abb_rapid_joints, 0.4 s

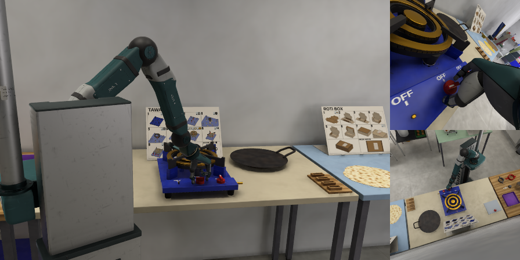R joints 87 42 117 -17 6, 104 -529 893, 6 0 -100, -3 -100 0, 34, tips 15 13 124, 15 80 125, 7 44 74. Torso joints 708. Base. Camera -970 248 1464, 79 -55 -26, -56 -83 3
MoveAbsJ [87.2,42.0,117.4,-16.7,5.7], vmax, fine, tool0;
g_MoveTo 33.8;
Set_thumb [15.1,13.0,124.1];
Set_index [14.8,79.9,125.2];
Set_middle [6.6,43.6,74.2];
Set_torso [708.1];
Set_base [0.0,0.0,0.0];

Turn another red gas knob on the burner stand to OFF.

MoveAbsJ [86.1,41.9,117.1,-16.5,-10.3], vmax, fine, tool0;
Set_thumb [15.2,13.1,124.1];
Set_middle [6.6,43.7,73.6];
